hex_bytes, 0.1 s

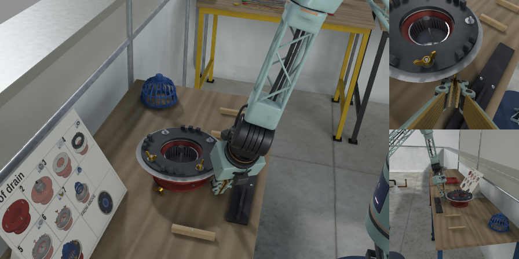R 122 898 1048, -14 88 46, 96 0 29, 2. Base. Camera 931, 3 55 83, 100 -5 0

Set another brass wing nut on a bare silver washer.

7CE8057CF800800800FFE800800800
